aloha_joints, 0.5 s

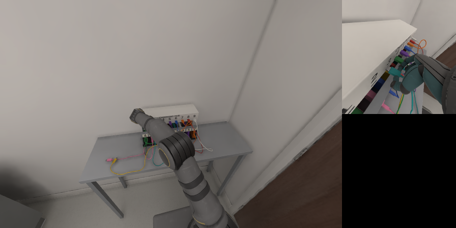R joints -27 38 -2 71 -42 73 134, 591 110 1027, 38 3 -92, 3 -100 -2, 5, tips 16 26 91, 17 49 92, 5 38 53. Torso joints 555. Base. Camera 25 141 1543, 79 -17 -59, -21 -98 0
[-0.464, 0.657, -0.038, 1.232, -0.730, 1.283, 2.343, 0.06, 0.016, 0.026, 0.091, 0.017, 0.049, 0.092, 0.005, 0.038, 0.053, 0.555, 0.000, 0.000, 0.000]

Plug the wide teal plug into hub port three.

[-0.459, 0.677, -0.035, 1.189, -0.698, 1.325, 2.351, 0.00, 0.017, 0.037, 0.086, 0.017, 0.039, 0.086, 0.005, 0.037, 0.053, 0.555, 0.000, 0.000, 0.000]
